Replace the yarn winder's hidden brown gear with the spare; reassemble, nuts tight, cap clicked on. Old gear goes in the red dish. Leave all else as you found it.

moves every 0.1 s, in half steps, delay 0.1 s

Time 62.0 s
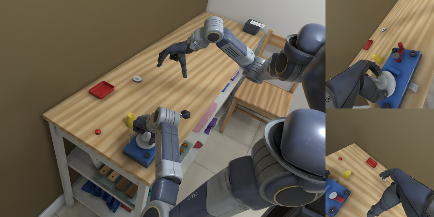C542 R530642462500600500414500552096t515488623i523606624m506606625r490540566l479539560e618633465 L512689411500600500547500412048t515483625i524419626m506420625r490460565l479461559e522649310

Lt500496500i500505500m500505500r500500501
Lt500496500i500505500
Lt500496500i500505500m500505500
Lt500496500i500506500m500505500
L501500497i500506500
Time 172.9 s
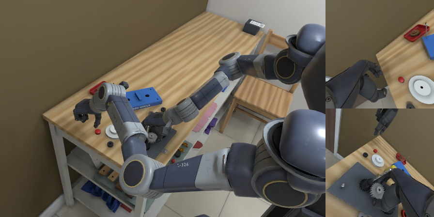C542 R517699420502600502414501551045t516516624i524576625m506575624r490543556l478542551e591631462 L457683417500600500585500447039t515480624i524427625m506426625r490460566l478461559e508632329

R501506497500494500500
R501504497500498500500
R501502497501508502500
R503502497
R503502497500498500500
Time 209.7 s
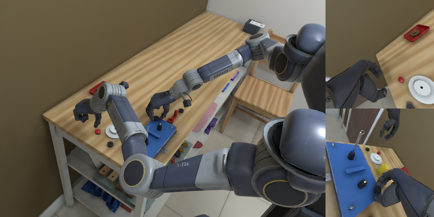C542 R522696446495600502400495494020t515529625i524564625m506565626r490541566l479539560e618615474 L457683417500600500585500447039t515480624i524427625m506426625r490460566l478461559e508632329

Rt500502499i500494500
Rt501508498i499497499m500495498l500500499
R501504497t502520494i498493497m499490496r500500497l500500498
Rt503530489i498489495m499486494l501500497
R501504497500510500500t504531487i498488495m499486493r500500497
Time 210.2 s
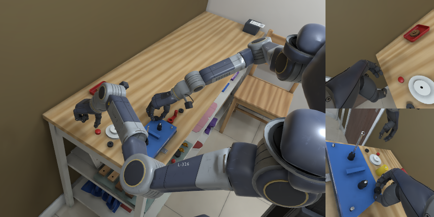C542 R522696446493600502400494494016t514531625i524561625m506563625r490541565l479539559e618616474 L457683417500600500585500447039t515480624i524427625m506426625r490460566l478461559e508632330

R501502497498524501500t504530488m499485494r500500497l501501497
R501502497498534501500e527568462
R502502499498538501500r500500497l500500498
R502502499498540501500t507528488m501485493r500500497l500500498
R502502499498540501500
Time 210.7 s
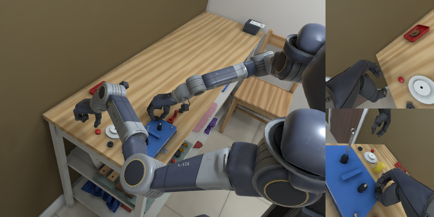C542 R522696446494600502402493520014t511533624i524560625m505564626r491541560l479539555e624632464 L457682417500600500585500447039t515480624i524427625m506426625r490460566l478461559e508632330

R502502499498540501500t510528489m500484493r499501497l500501498
R502500499498540501500e495548458
R503500501498540501500t513527489i497489496m499482492l500501498
R503500501498540501500
R504500500498530501500t516527489r500501499l500501499
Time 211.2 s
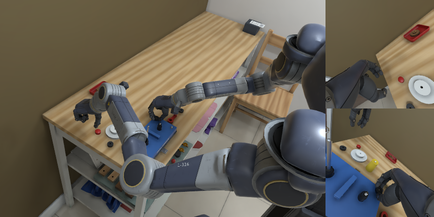C542 R522696445493600502416493554013t507534623i524559624m507565626r490541557l479541552e623646452 L457683417500600500585500447039t515480624i524427625m506426625r490460566l478461559e508632329

R505500502500516500500
Rt518527489i497489496m498481491r500501499
hold
hold
R502498499500500500500t518527489r500501499
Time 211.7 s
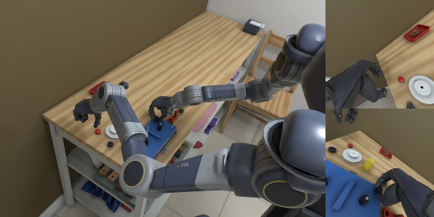C542 R522696445493600502422493562013t509534623i525560625m505565626r490542556l478541551e623647450 L456683417500600500585500447039t515480624i524427625m506426625r490460566l478461559e508632329

hold
Rt519528488i496488495m500482492
hold
R502498499500500500500
hold
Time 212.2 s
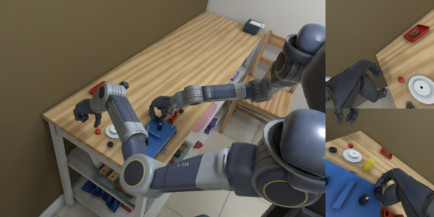C542 R522696445493600502421493561014t511534624i524560625m505565626r490543556l478541551e623647450 L457683417500600500585500447039t515480624i524427625m506426625r490460566l478461559e508632330

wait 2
Rt513520493i498490497m500487495
Rt504506499i499497499m500496499
Rt500499500i500501500m500501500
Rt500498500i500503500m500502500
Rt501497500i500504500m500503500
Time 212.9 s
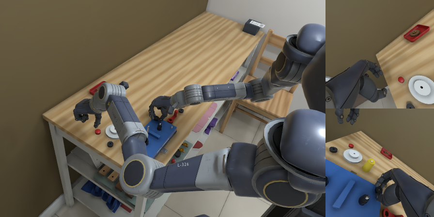C542 R522696445493600502421493561018t510532624i525562625m505567626r490543556l478541551e623647450 L457683417500600500585500447039t515480624i524427625m506426625r490460566l478461559e508632329

R502500499t502495500i499505500m500504500r500500501
Rt503485500i500513500m500511499r500499502l501498503
Rt504484500i499513500m501507499r500498506l500498505
Rt505484500i500507500r500499504l500499504
Rt504489500r500497504l500500502
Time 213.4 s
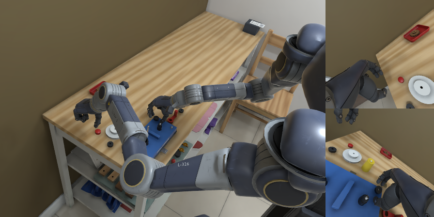C542 R522696445493600502421493562044t514517624i524576625m506576625r490541561l478540555e623647450 L457683417500600500585500447039t515480624i524427625m506426625r490460566l478461559e508632330

R501496497t503493500r500498504l501500502
R504478500500502500500t502497500
R513460510500506500500t500503500
R533464527499514498500t498506500r500501501l500500502
R554476544498522496500t498506500r500501501
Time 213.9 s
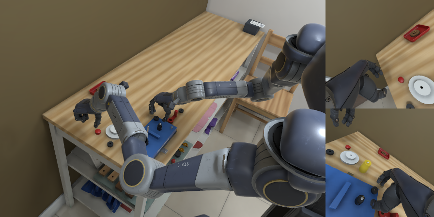C542 R525690448494600502425494566047t517514624i524575625m506576625r490539564l479539558e625646451 L457683417500600500585500447039t515480624i524427625m506426625r490460566l478461559e508632329

R565490555498528496500t498504500r500501501l500500502e544492496
R568502558498530496500r500500501e545490494
R569506560498530494500r500500501
R566510559498528494500
R562522554498526496500
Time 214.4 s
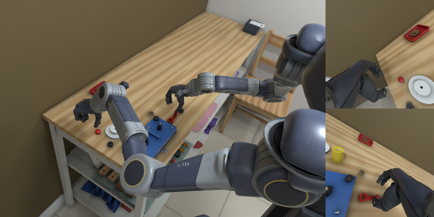C542 R544690465498600501446498584043t515517624i524575625m506576625r490540566l479539559e639644448 L457683417500600500585500447039t515480624i524427625m506426625r490460566l478461559e508632330

R555534546498524496500
R537540530498516496500
R520536516499508498500
R509520507502504499500
hold
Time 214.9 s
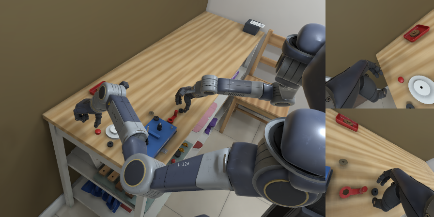C542 R553699473500600500457500590043t515517624i524575625m506576625r490540566l479539559e644644444 L457683418500600500585500447039t515480624i524427625m506426625r490460566l478461559e508632330

hold
R500498496
hold
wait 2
R500500496
hold
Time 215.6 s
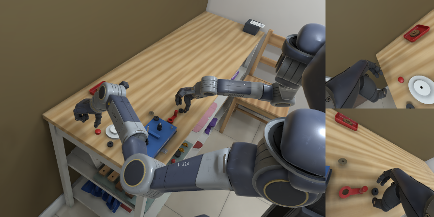C542 R553699473500600500457500590043t515517624i524575625m506576625r490540566l479539559e643645444 L457683417500600500585500447039t515480624i524427625m506426625r490460566l478461559e508632330

R501498497
hold
R502500499
R503510503t501507499i499497499m500496499r500500499l500500499
R504520505t500502500i500498500m500498500r499500500l500499500
R503522501t501509499i499496500m500496499r500500499l500500499
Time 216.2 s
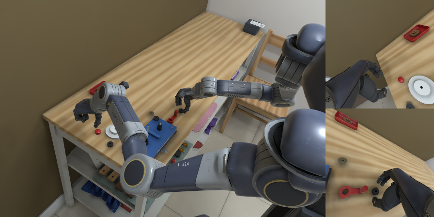C542 R553702473500600500457500590037t515521624i523573625m506574625r490540566l478539559e644645443 L457683417500600500585500447039t515480624i524427625m506426625r490460566l478461559e508632330

R501518497t500498501i500502501m500501501r500500501l501500501
R501510497t500498501i500501501
Rm500501501
hold
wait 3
R502498499e499496509
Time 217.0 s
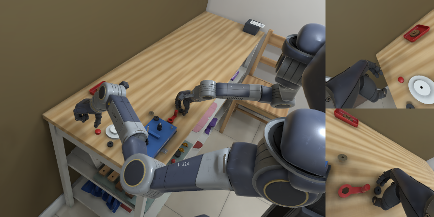C542 R553705473500600500457500590039t515520625i524574626m506574626r490540567l479539560e643645443 L457683417500600500585500447039t515480624i524427625m506426625r490460566l478461559e508632330

R503498501
R502498499498500501500
hold
hold
Rt500506500i500493500m500494500
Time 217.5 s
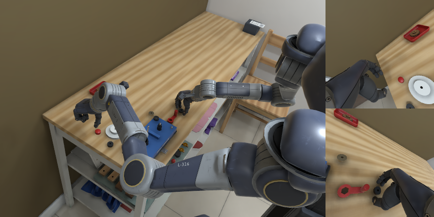C542 R553705473500600499457501590039t515520625i524574626m506574626r490540567l479539560e644645444 L457683417500600500585500447039t515480624i524427625m506426625r490460566l478461559e508632330

hold
Rt500506500i500493500m500494500
Rt500505500i500493500m500494500
Rt500504500i500493500m500494500
Rt500505500i500493500m500494500
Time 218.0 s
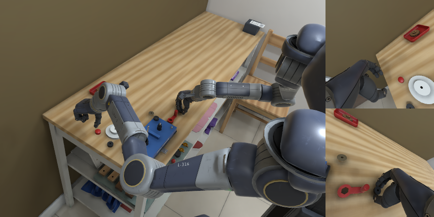C542 R553705473500600499457501590021t515528625i524563626m506564626r490540567l479539560e644645444 L457683417500600500585500447039t515480624i524427625m506426625r490460566l478461559e508632330

Rt500500499i500497499m500494500
Rt500501499i500496499m500499499
Rt500507498i499495498m500498498r500500499l500500499
Rt501513497i499494498m500497498r500500497l500500497
R499492498t501511498
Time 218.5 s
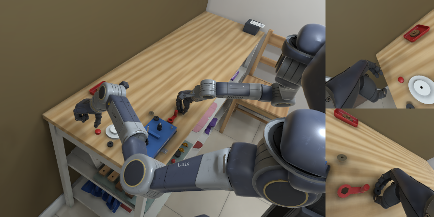C542 R553705473500600499457501590018t514528624i524560626m506561625r490540565l479539559e644645444 L457683417500600500585500447039t515480624i524427625m506426625r490460566l478461559e508632330

R500472496r500500497l501500497
R497452488r500500497l501500497
R491440469t502510498r500500497
R482438447r500500497l500500498
R472454425m500496498r500500497l500500498
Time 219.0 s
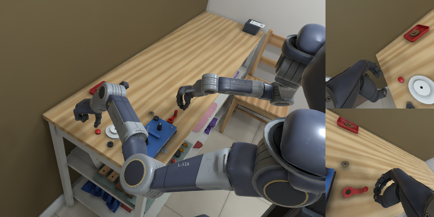C542 R551692467500600499457500590017t515529624i524560626m506562625r490540561l479539555e642645445 L457683418500600500585500447039t515480624i524427625m506426625r490460566l478461559e508632330

R468474409t502511497i499493498m500495498l500500498
R465486402t502513497r500501497l500501498
R466490404e440532476
R469494411l500501499
R474500424
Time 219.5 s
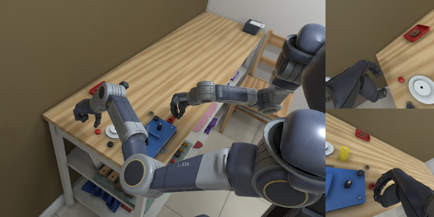C542 R541688442500600500457500590017t515529625i525561626m506561625r490540557l479540552e627654438 L457682417500600500585500447039t515480624i524427625m506426625r490460566l478461559e508632330

R487514453t501510497r499501499l500501499
R496522480t501508498i498494499m500496499
R499514494r500502499
R502504499i499494498r500502500
hold
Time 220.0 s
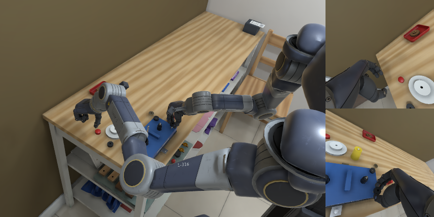C542 R539691436500600499457500591017t515529625i524561626m506561626r490542556l478541551e624656435 L457683417500600500585500447039t515480624i524427625m506426625r490460566l478461559e508632330

hold
R502500499
R501502502
R501504502
R500504500
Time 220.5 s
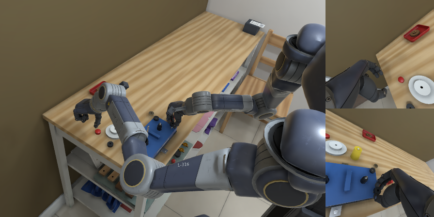C542 R539692436500600499457501591017t515529625i525560626m506561626r490543557l478541551e624656436 L457683417500600500585500447039t515480624i524427625m506426625r490460566l478461559e508632330

R502506499
R502508499
R502510499
R501510497
R501508497t502509497
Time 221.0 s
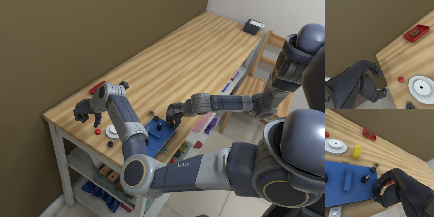C542 R539694436500600499457501591017t515529625i525560626m506561626r490543557l478541551e625655436 L457683417500600500585500447039t515480624i524427625m506426625r490460566l478461559e508632330

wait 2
Rt502509498
Rt501504499i499498499m500499499
Rt500499500i500501500m500501500
Rt500498500i500502500m500502500
Rt500497500i500503500m500503500
Rt500497500i500504500m500504500
Rt500497500i500507500m500505500r500499502l500499501
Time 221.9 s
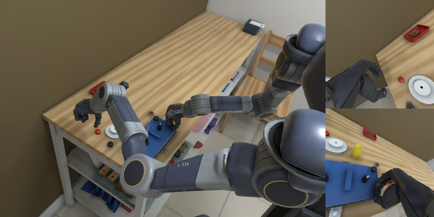C542 R538695436500600499457500590024t515525624i524564626m506565625r490543557l478541551e625655436 L457683417500600500585500447039t515480624i524427625m506426625r490460566l478461559e508632330

Rt501500500l500499503
Rt500501500i499503500r500498506l501497504
Rr500499504l501499505
R502500495
R493500479r500500502l500500502
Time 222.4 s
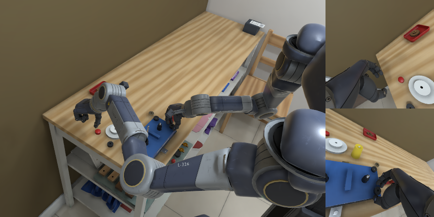C542 R538695436500600499457501591028t515525624i524569626m506568626r490541562l479539557e625655436 L457683417500600500585500447039t515480624i524427625m506426625r490460566l478461559e508632330

R479498455r500500502l500500502
R493498464r500500502
R525500492r500500502l500500502
R548500515m499492498
R561502520m498488497
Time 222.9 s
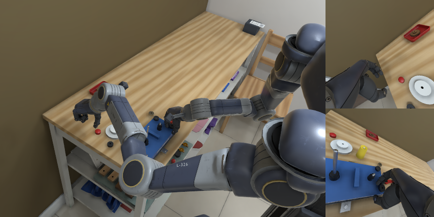C542 R539695432499600500457500590035t515525624i525572626m507578628r490541565l478539559e625655437 L456683417500600500585500447039t515480624i524427625m506426625r490460566l478461559e508632329

R543502534i499496499m499485496r500499501
R504502555i497488498m500494498
R469498544m500501500
R454498504i500499500m500504501
R450500480
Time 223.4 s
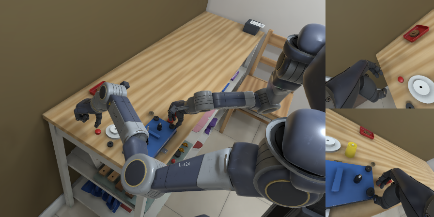C542 R539695441501600499458501591028t510524624i523567625m506567624r490540566l478539559e626654439 L457683417500600500585500447039t515480624i524427625m506426625r490460566l478461559e508632330

R446498475
R466498456t515506501
R502498438t517514500
R532500454t505506500e516496506
R548498495501500502500t499501500
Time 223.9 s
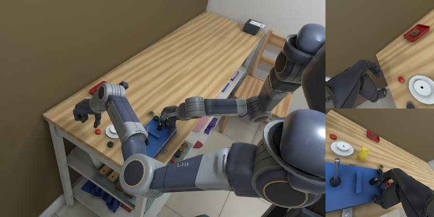C542 R535695430500600500457500590027t518526624i524568625m506569625r490540566l478539559e620657434 L456683417500600500585500447039t515480624i524427625m506426625r490460566l478461559e508632330

R556498520t497499500
R566502526m498493499
R545502533m498487497
R504502555i497489498
R469498544i498493499m500499500
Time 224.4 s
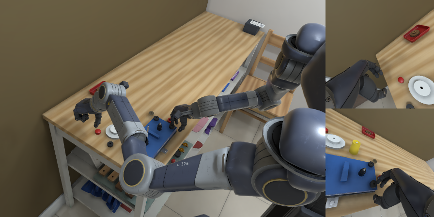C542 R544695440499600500457500590027t515526624i524569625m506566624r490540566l478539559e629650444 L457682418500600500585500447039t515480624i524427625m506426625r490460566l478461559e508632329

R454498504i500499500m500502501
R448500479
R445498473
R466498456t515505501i500501500
R502500438t518513501
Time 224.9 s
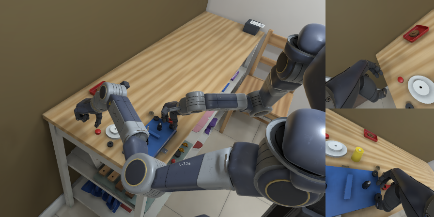C542 R533695436500600499457501590032t512521625i524568625m506568625r490540566l478539559e618656436 L457682417500600500585500447039t515480624i524427625m506426625r490460566l478461559e508632330

R532500454t506506500
R548498495t500501500
R556498520t497499500
R566502526m498492498
R543502534m498487497
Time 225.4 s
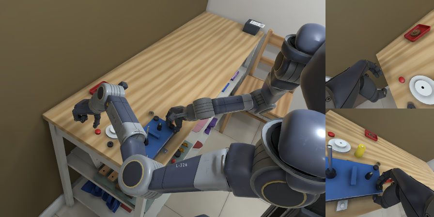C542 R543695434499600500457499590035t516526625i526578626m507572626r490540566l478539559e627651443 L456683417500600500585500447039t515480624i524427625m506426625r490460566l478461559e508632329

R503502553i497488499
R469498544i499493499m500499500e479504502
R452498505i500499500m500502501e456518488
R448500481
R446498475m500501500
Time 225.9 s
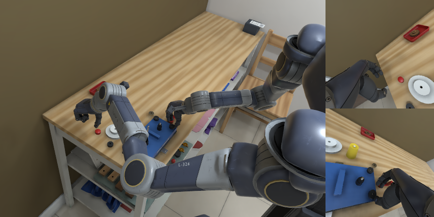C542 R537695440501600499457501590032t502521624i524567625m506568626r490540566l478539559e622653442 L457683418500600500585500447039t515480624i524427625m506426625r490460566l478461559e508632330

R466498456t515505501i500501500
R500500435t520513501
R532502452t507507499
R548498495t500501500
R556498520t497499500
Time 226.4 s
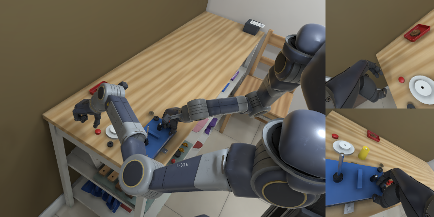C542 R536695430498600499456500590030t518527624i524568625m509575627r490540566l478539559e621654439 L456683417500600500585500447039t515480624i524427625m506426625r490460566l478461559e508632329

R566500528
R543502534t498499500m498487497
R504502555i497488499
R469500544i499493499m500499500
R452500505i500499500e456516488
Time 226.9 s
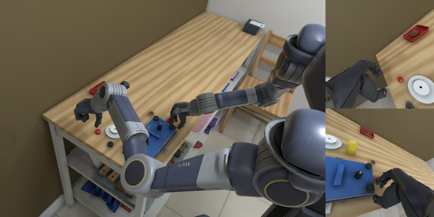C542 R542695442499600499457500590027t515525625i523567625m506567625r490540566l478539559e627650446 L457682417500600500585500447039t515480624i524427625m506426625r490460566l478461559e508632330

R448498479m500502501
R445498473m500501500
R475498472t515504501i500501500
R524502479t521512501
R541502489t512510499
